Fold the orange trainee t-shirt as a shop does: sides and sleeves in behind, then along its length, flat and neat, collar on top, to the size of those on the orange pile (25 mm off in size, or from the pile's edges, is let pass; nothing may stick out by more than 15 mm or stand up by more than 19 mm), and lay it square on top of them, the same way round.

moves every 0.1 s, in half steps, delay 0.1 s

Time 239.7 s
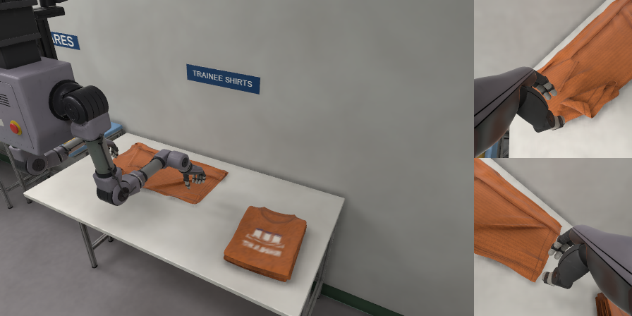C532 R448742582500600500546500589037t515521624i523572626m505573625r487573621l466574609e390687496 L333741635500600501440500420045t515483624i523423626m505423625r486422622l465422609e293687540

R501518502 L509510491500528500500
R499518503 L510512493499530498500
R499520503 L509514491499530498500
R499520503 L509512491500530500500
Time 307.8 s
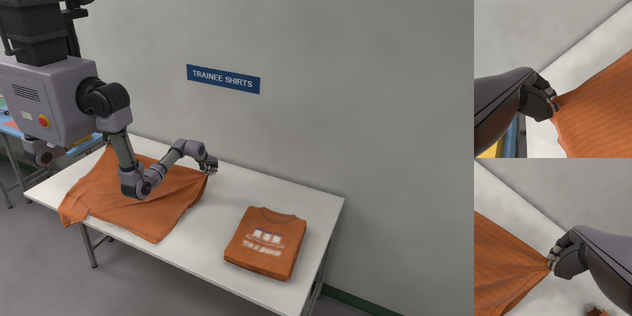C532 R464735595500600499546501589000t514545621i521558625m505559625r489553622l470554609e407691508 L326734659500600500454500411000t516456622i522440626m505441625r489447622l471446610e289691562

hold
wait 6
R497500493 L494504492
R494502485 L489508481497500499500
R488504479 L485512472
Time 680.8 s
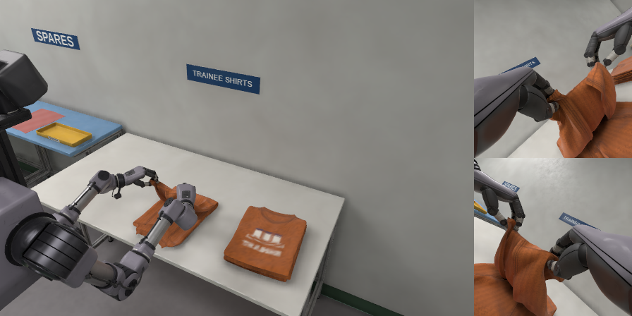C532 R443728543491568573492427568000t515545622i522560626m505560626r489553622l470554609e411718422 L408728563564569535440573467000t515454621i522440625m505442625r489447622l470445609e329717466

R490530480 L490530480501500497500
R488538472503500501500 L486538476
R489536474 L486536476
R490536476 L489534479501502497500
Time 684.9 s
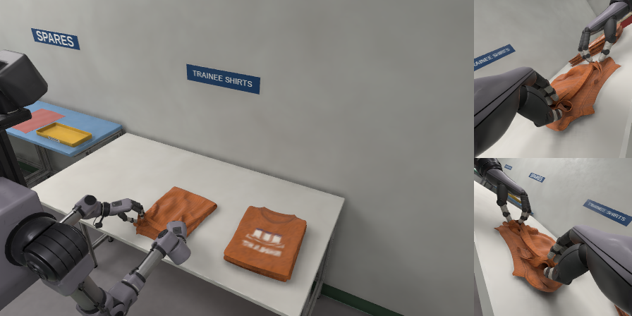C532 R434760513486582555481443580019t515530625i522563625m505564625r488564621l468564609e406726399 L389760539553582521423557470019t515470624i522437625m505437625r488437622l468435609e314726450

R506498468504494500500t500499500i500501500m500501500r500501500l500501500 L471498483502504495500t500501500i500499500m500499500r500499500l500499500
R503496467508496503500t500499500 L469496484504502491500
R505490466513500504500t500498500i500502500m500501500r500501500l500502500 L471490483504502487500i500498500m500498500r500498500l500498500
R503480467516502505500t500498500i500503500m500502500r500502500l499502500 L471480483505498484500t500502500i500498500m500498500r500497500l500498500
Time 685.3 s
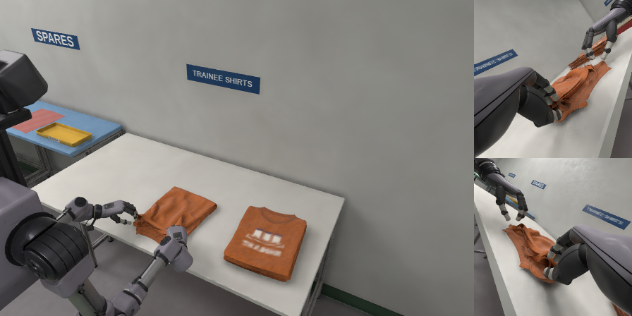C532 R435758506483579560480438576021t515529625i522564625m505565625r488565621l468565609e409727391 L383759535558578522426562473020t515471624i522435625m505436625r488435622l468434609e305727447

R502470470518504504500i500502500 L474470484507496483500r500498500
R503460479516506505500t500497500i500503500m500503500r500504500l499503500 L483462488505496484500t500504500i500497500m500497500r500497500l499497500
R502456486513504504500t500499500i500501500m500501500r500502500l500501500 L487456493504496487500t500501500i500499500m500498500r500499500l500499500
R502462495508502503500t500497500i500503500m500503500r500503500l499503500 L494460496t500503500i500497500m500497500r500497500l499497500
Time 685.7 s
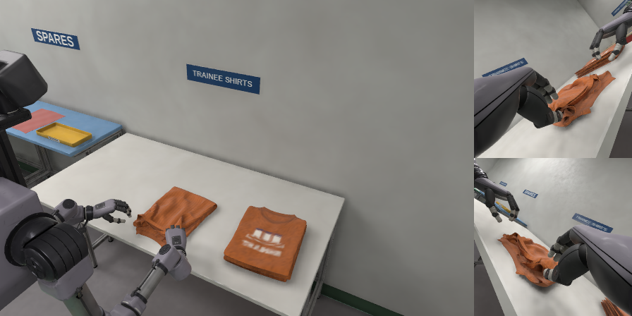C532 R435750501483571569484429569026t515526625i522567625m505567625r487568621l467568609e410727382 L379750533566570527435571474026t515474624i522433625m505433625r487432622l467432609e297727443

R502474499 L497474499501498497500
R500486500 L501486502
hold
hold
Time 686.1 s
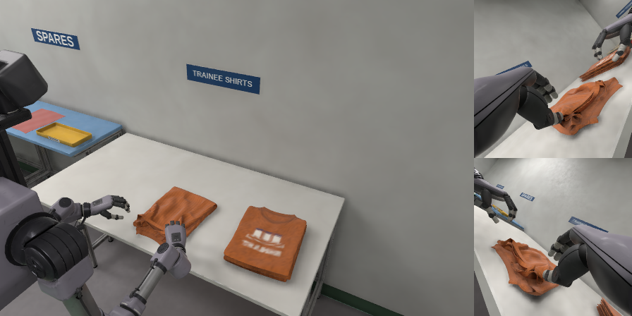C532 R436747501483570570485428568030t515524625i522569625m505569625r487570621l467570609e410727381 L379747533566569528436572473030t515476624i522431625m505431625r487430622l467430609e296727442

L500500500
hold
B491500500
B478501500
B470502500
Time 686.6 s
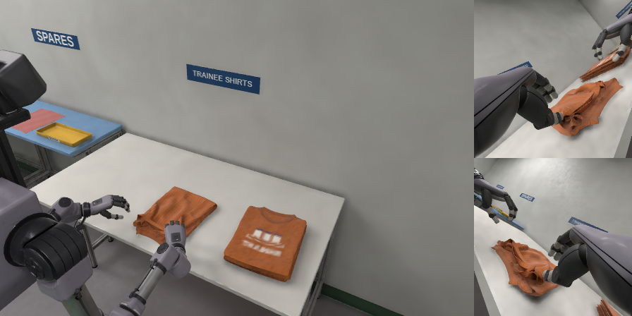C532 R434746498483570570484428568030t515524625i522569625m505569625r487570621l467570609e408727377 L378746530567569528436572474030t515476624i522431625m505431625r487430622l467430609e295727438

B473502500
B486500500
hold
hold
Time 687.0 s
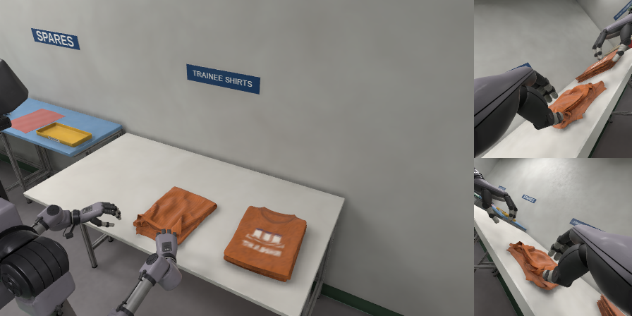C532 R430747490483570570485428568030t515524625i522569625m505569625r487570621l467570609e405727371 L373747522566569528436572473030t515476624i522431625m505431625r487430622l467430609e291727432

hold
R496502497500500500500
hold
hold
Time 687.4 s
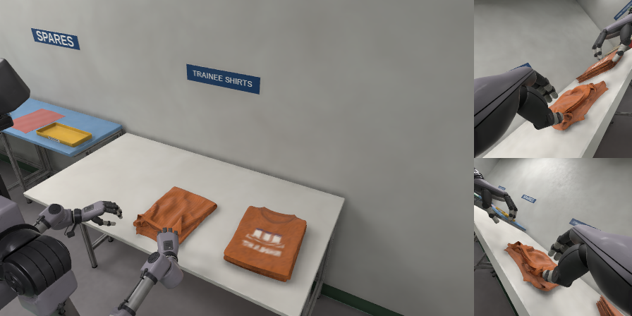C532 R430746491483570570485428568030t515524625i522569625m505569625r487570621l467570609e405727371 L373747523566569528436572473030t515476624i522431625m505431625r487430622l467430609e291727432

hold
hold
R505500518489498496500t500499500i500501500m500501500r500501500l500501500 L513500516496502511500t500501500i500499500m500499500r500499500l500499500
R511500539479498495500 L523500533492502520500m500498500
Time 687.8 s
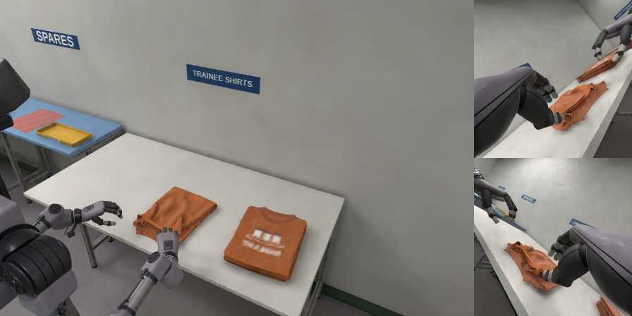C532 R430747492483572568484430570031t515524625i523570625m505570625r487570621l467570609e405727373 L374747524564572527434570473030t515476624i522431625m505431625r487430622l467430609e293727433

R517496552474498493500t500498500i500502500m500502500r500502500l500502500 L531496543489502523500t500502500i500498500r500498500l500498500
R515498546474498493500m500501500 L527496540489502526500
R512502541474498493500t500498500i500502500m500502500r500502500l500502500 L524500535489502528500t500502500i500498500m500498500r500498500l500498500
R511502539474498493500 L525502532490502525500
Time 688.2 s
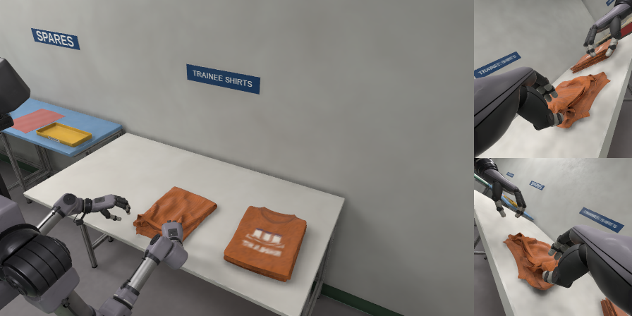C532 R434747502486584553479445581034t515523625i523572625m505571625r487572621l467572609e404726390 L380747532550584520422554469034t515478624i523429625m505429625r487428622l467428609e306725443

R510502537478498493500t500498500 L525504532492502520500t500502500
R509506536481498494500i500501500m500501500r500501500l500501500 L523506528495502516500i500499500m500499500r500499500l500499500
R506510530484500495500m500501500 L519508524496500513500i500499500
R506508529484500495500t500499500i500501500m500501500r500501500l500501500 L518510522496500513500t500501500i500499500m500499500r500499500l500499500
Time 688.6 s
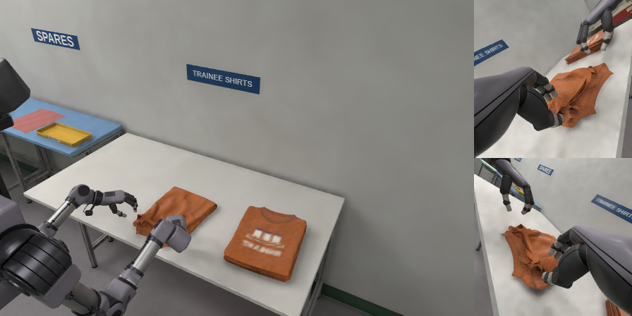C532 R436749509489591540476459588037t515521625i523573625m505573625r487573621l466574609e405722402 L384749538539591515415542468037t515479624i523427625m505427625r487427622l466427609e315721451

R506508529484498495500m500501500r500501500l500501500 L518510522496502513500i500499500l500499500
R506508530484498495500t500499500i500501500m500501500r500501500l500501500 L521510523496502511500t500501500i500499500m500499500r500499500l500499500
R506510529484500495500r500501500l500501500 L521510523496500511500l500499500
R505510527487500496500 L517510520496500511500
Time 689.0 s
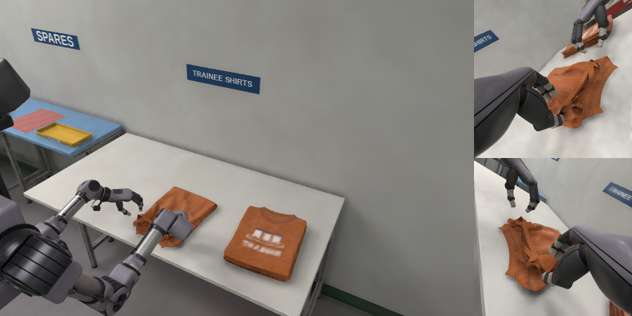C532 R437751515492596528474471592039t515520625i523574625m505574625r487574622l466574609e406718413 L388752543531594511411533467039t514480624i523426625m505426625r487426622l466426609e322717457

R502506517491500496500 L511506512497500508500
R501500506496500497500
hold
hold
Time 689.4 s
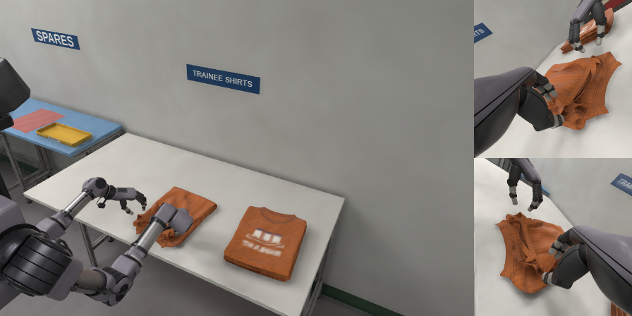C532 R437752517493597524474475593039t515520625i523574625m505574625r487575622l466575609e406715416 L389752544528596510410530467039t514480624i523426625m505426625r487426622l466425609e324715459

R504516500 L501516502
R507534501 L502530504501502502500
R504538500 L501536502
R503534501 L500532500
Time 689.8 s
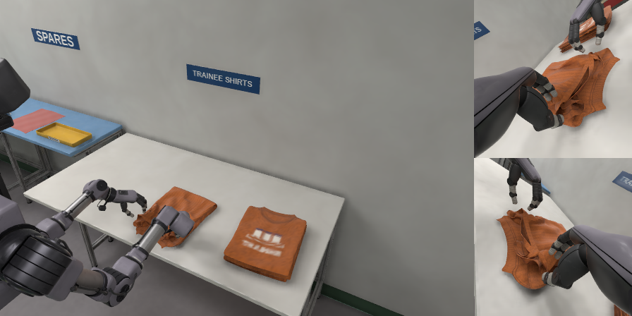C532 R438757517493597524474475593039t515520625i523574625m505574625r487575622l466575609e407716416 L390758545527596510410529468039t514480624i523426625m505426625r487426622l466425609e324715460

R500526500 L500528500
R499520498t500503500i500499500m500498500r500498500l500498500 L500520500t501498500i500502500m500501500r500502500l500501500
R500512500t500506500i500496500m500495500r500495500l501495500 L500510500t501495500i500505500m500505500r500506500l501504500
R500506500m500495500
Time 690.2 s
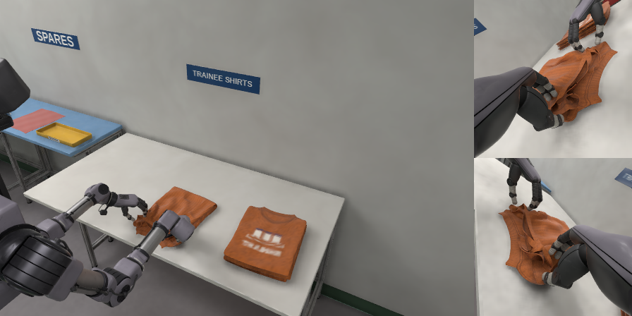C532 R438762517493597524474475593035t515522625i523573625m505572625r487573622l467573609e408716416 L390762545527596510410529468036t515478624i523428625m505427625r487428622l466426609e324715461

Rt500505500i500496500m500495500r500495500l501495500 Lt500495500i500505500m500505500r501506500l501504500
Rt500505500i500496500m500495500r500495500l501495500 Lt500496500i500505500m500505500r501506500l501505500
R500500500t500505500i500496500m500495500r500495500l501495500 Lt500496500i500505500m500505500r501506500l501505500
Rt500505500i500496500m500495500r500495500l501495500 Lt500496500i500505500m500505500r501506500l501505500
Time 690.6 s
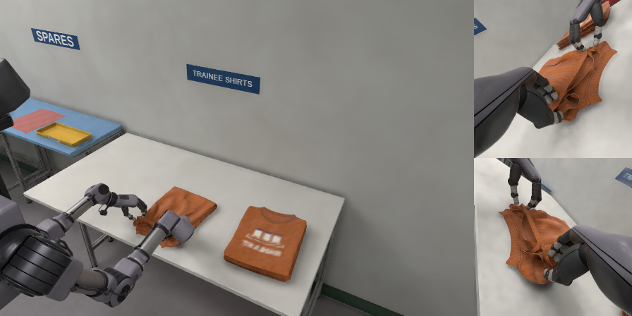C532 R438762517494597524474475593023t515529625i522568625m505566625r488566622l468566609e408716416 L390762545527596510410529468024t515473624i522434625m505434625r488436622l468433610e324715461

Rt500504500i500496500m500495500r500495500l501495500 Lt500496500i500505500m500505500r501506500l501505500
Rt500505500i500496500m500495500r500495500l501495500 Lt500496500i499505500m500505500r501506500l501506500
Rt500505500i500496500m500495500r500495500l501495500 Lt500496500i499505500m500505500r501506500l501505500
Rt500505500i500496500m500495500r500495500l501495500 Lt500496500i499506500m500505500r501506499l501506500
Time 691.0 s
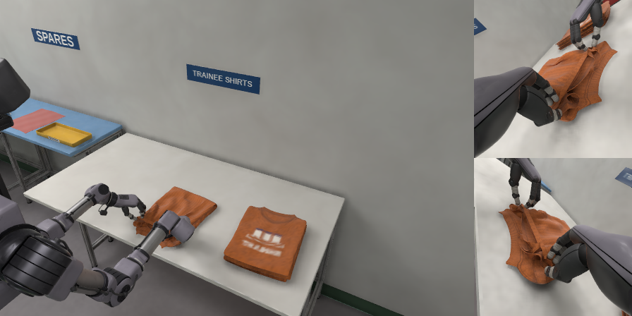C532 R438762517493597524474475593012t515534625i522563625m505560625r488560622l469560609e408716416 L390762545527596510410529468013t515468624i522440626m505440625r488443622l469439610e324715461

Rt500505500i500496500m500495500r500495500l501495500 Lt500495500i499506500m500505500r501506499l501506500
Rt500505500i500496500m500495500r500495500l501495500 Lt500495500i499506500m500505500r501506500l501506500
Rt500505500i500495500m500495500r500495500l501495500 Lt500495500i499506500m500505500l501506500
Rt500506500i500495500m500494500r500495500l501495500 Lt500495500i499506499m500505500r500505500l501506500
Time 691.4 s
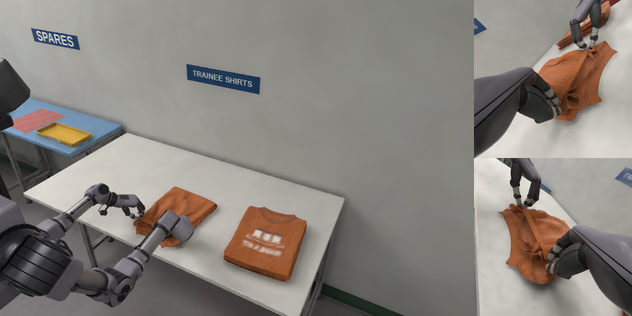C532 R438762517494597524474475593001t515540625i521558625m505554626r489554622l470554610e408716416 L390762545527596510410529468001t515463625i521447626m505446625r489450622l471446610e324715461

Rt500506500i500495500m500494500r500495500l501494500 Lt500495500i499506498m500505500l501506500
Rt500506500i500495500m500494500r500495500 Lt500495500m500505500
Ri499494500m500496499r500496500 Lt500493500m500505500
Ri499493499 Lt500493499
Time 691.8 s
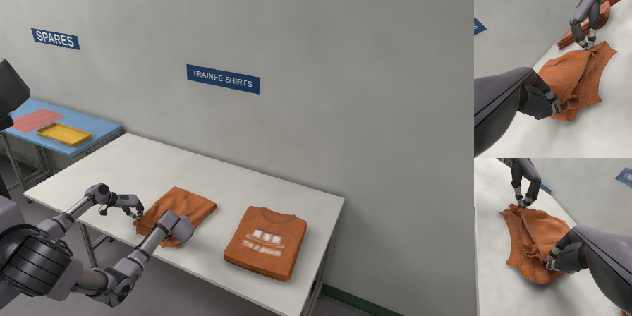C532 R438762517494597524474475593000t515543626i521554626m505549627r489548622l472549610e408716416 L390762545527596510410529468000t515460626i521450625m505452626r489453622l472452610e324715461

Lt501491497i500504499m500503499
Rt502517495i499492497m500494497 Lt502479492i499511496m500506497
Rt503529488i499487494m500491495 Lt504469485i499518492m500509494
Rt505537482i499482491m500489494 Lt505467483i498520491m500510494
